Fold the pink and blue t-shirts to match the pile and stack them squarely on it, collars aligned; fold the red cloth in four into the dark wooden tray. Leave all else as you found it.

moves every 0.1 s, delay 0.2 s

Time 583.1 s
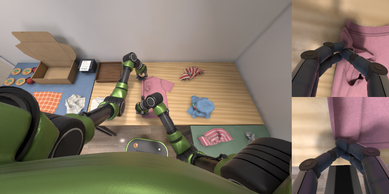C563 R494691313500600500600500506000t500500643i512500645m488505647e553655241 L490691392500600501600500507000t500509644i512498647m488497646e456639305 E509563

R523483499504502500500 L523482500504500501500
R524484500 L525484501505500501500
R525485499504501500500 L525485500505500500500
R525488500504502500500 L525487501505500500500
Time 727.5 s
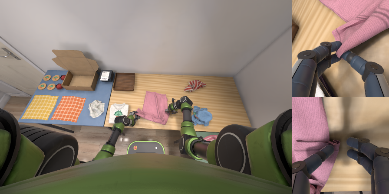C563 R556745335500600500600500501021t500480646i512519647m488519647e557654258 L476741329523565573543560433000t500506646i512494647m488495646e440653226 E500563

R499500499
R499501499
R499502499
R500502500
hold
R500501499
hold
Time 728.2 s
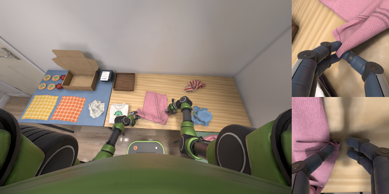C563 R556746335500600500600500501021t500480646i512519647m488519647e557654258 L476741329523565573543560433000t500506646i512494647m488495646e440653226 E500563

Rt500499500
R500501499
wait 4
Rt500504500i500495500m500495500
hold
Rt500504500i500495500m500494500
Rt500504501i500495500m500494500
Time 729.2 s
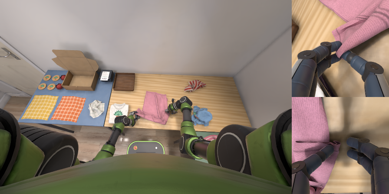C563 R556746335500600500600500501021t500481645i512518647m488518647e557654259 L476741329523565573543560433000t500506646i512494647m488495646e440653226 E500563

Rt500504501i500495500m500494500
Rt500505500i500495500m500494500
Rt500506500i500494500m500494500
Rt500506500i500494500m500494500
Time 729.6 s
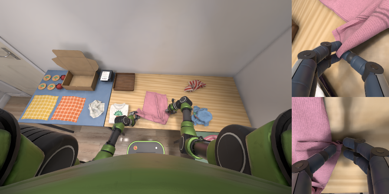C563 R556746335500600500600500501009t500485646i512512647m488511647e557654258 L476741329523565573543560433000t500506646i512494647m488495646e440653226 E500563

Rt500505500i500494500m500494500
Rt500506500i500494500m500494500
Rt500506499i500494499m500495499
Rt500502499i500497499m500497499
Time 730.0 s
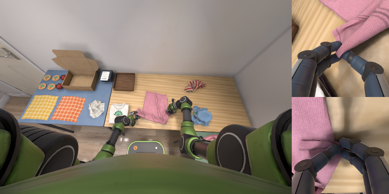C563 R556746335500600500600500501000t500491646i512506647m488505647e557654259 L476741329523565573543560433000t500506646i512494647m488495646e440653226 E500563

Rt500513493i500488494m500488494
Rt500524486i500480489m500480489
Rt500530480i500475485m500475485
Rt500528482
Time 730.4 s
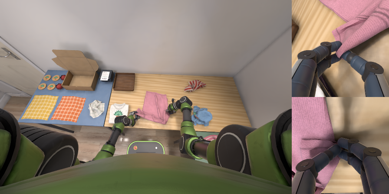C563 R556746335500600500600500501000t500494645i512504647m488501647e557654258 L476741329523565573543560433000t500506646i512494647m488495646e440653226 E500563

Ri500479487
Rt500524484
R500500499
R500501499
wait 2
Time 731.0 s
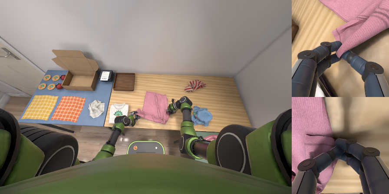C563 R556746335500600500600500501000t500499643i512500645m488499646e557654258 L476741329523565573543560433000t500506646i512494647m488495646e440653226 E500563

hold
hold
R500501499
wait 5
R500496499
R501492498
R503487497
R505483496
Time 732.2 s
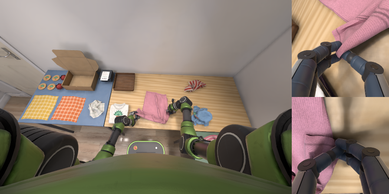C563 R556746335500600500600500501000t500499643i512500645m488499646e557654259 L476741329523565573543560433000t500506646i512494647m488495646e440653226 E500563

R507482495
R508482495t500521486
R510484494502501500500i500481489m500482489
R511486493503501500500
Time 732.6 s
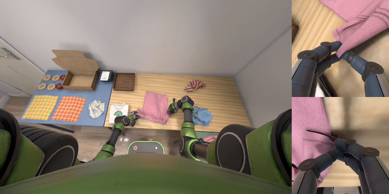C563 R558741334500600500600500501000t500501642i512498645m488496644e557654256 L476741329523565573543560433000t500506646i512494647m488495646e440653226 E500563

R513488491504500500500
R515489491504500500500t500495503i500505502m500505502
R517491490504500499500m500507502
R518492490504500499500t500495503m500507502
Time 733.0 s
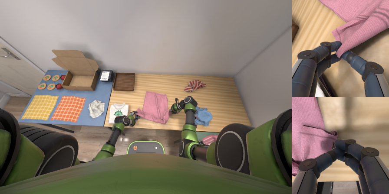C563 R562737332500600503600500501000t500501642i512498645m488496645e556655252 L476741329523565573543560433000t500506646i512494647m488495646e440653226 E500563

R517494490504500499500
R514496492503500500500t500498501i500500499m500502500
R509497495t500496501i500501500m500503500
R504499497
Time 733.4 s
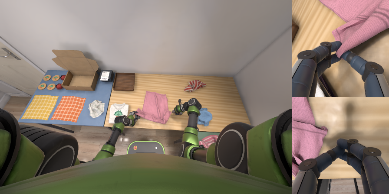C563 R567734329500600508600500501000t500499643i512503647m488501646e555655248 L476741329523565573543560433000t500506646i512494647m488495646e440653226 E500563

Rt500495501i500502500m500504501
Ri500501500
hold
Rt500496501
R498499500t500493502i500503501m500506502
R495499501499500500500t500484503i500512502m500515503
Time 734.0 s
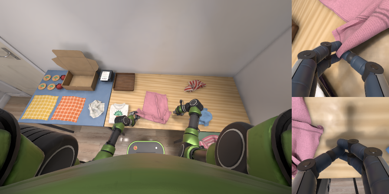C563 R569734328500600509600500501000t500499642i512503646m488501645e555655247 L476741329523565573543560433000t500506646i512494647m488495646e440653226 E500563

R492500503498501500500t500475503i500521502m500525503
R488501504497501500500t500473503i500520501m500523502
R485503505497502500500t500484500i500516500m500517500
R484503506497501500500t500493500i500508499m500508499
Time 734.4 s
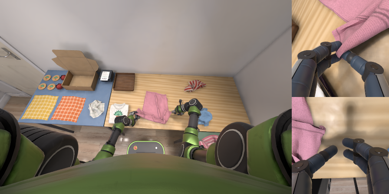C563 R567734329500600507600500500017t500482645i512516648m488516648e555655247 L476741329523565573543560433000t500506646i512494647m488495646e440653226 E500563

R485504506496502500500t500499500m500503500
R487505505496501500500i500501500
R489507504496502501500t500501500m500499500
R491507503t500501500i500499500
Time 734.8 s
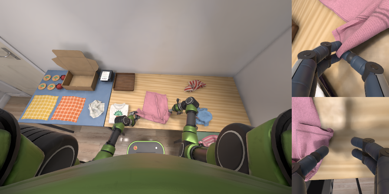C563 R563735331501600503600499498038t500471645i512526647m488527647e555655249 L476741329523565573543560433000t500506646i512494647m488495646e440653226 E500563

R492509503499502501500
R493510502500503500500t500501501
R494513501500503500500
R495515501500503500500t500502501i500499500m500499500
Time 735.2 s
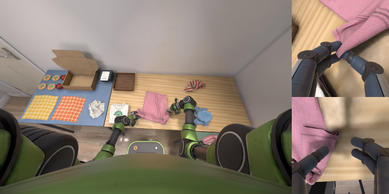C563 R560738332500600500600500497037t500472645i512526647m488526647e556655252 L476741329523565573543560433000t500506646i512494647m488495646e440653226 E500563

R496515500500503500500t500501500m500499499
R497513500
R498509500
hold
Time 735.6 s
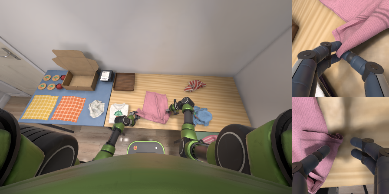C563 R558743333500600500600500493035t500474646i512525647m488526647e556654254 L476741329523565573543560433000t500506646i512494647m488495646e440653226 E500563

hold
R500500499
hold
hold
hold
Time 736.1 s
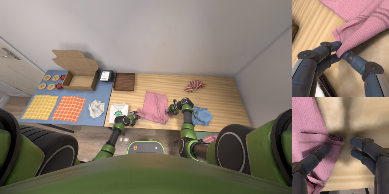C563 R558745333500600500600500492035t500474646i512525647m488525646e556654255 L476741329523565573543560433000t500506646i512494647m488495646e440653226 E500563

R500500499
R500501499
hold
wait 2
R500501499
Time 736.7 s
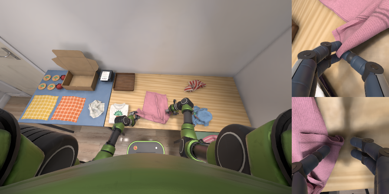C563 R558745333500600500600500492035t500474646i512525647m488525646e557654255 L476741329523565573543560433000t500506646i512494647m488495646e440653226 E500563

hold
hold
Rt500501500
R500501499
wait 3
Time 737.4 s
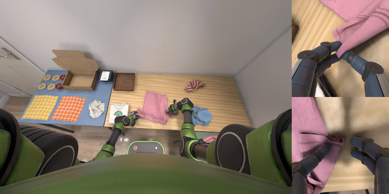C563 R558746333500600500600500492034t500474646i512525647m488525646e557654255 L476741329523565573543560433000t500506646i512494647m488495646e440653226 E500563

hold
R500501499
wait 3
R500501499
hold
Rt500499500
hold
R500502499
hold
R500501499
hold
hold
Rt500504500i500495500m500496500
R499501499
Ri500495500m500496500
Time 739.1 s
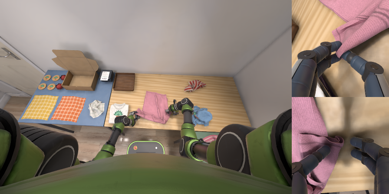C563 R558746333500600500600500492034t500474645i512525647m488525646e557654255 L476741329523565573543560433000t500506646i512494647m488495646e440653226 E500563

Rt500504500i500495500m500496500
Rt500504500i500495500m500496500
Ri500495500m500496501
Rt500504501i500495500m500496501
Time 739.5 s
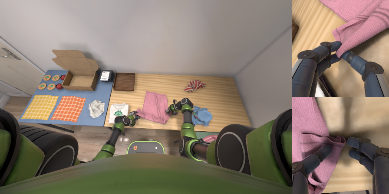C563 R558746333500600500600500492026t500477645i512520647m488521646e557654255 L476741329523565573543560433000t500506646i512494647m488495646e440653226 E500563

Rt500504501i500495500m500495500
Ri500494500m500494500
Rt500505500i500494500m500494500
Rt500506500i500494500m500494500
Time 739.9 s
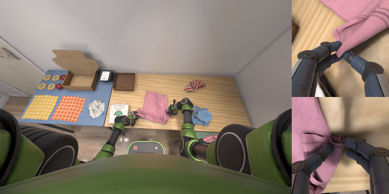C563 R558746333500600500600500492017t500481646i512514647m488516647e557654255 L476741329523565573543560433000t500506646i512494647m488495646e440653226 E500563

Rt500506500i500494500m500494500
Rt500506500i500494500m500494500
Rt500506500i500494500m500494500
Rt500506499i500494499m500493499
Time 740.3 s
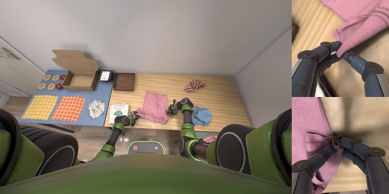C563 R558746333500600500600500492005t500487646i512507647m488510647e557654255 L476741329523565573543560433000t500506646i512494647m488495646e440653226 E500563

Rt500500499i500495499m500493499
Rt500510496i500491496m500492497
Rt500521489i500483491m500485492
Rt500531482i500476485m500478486
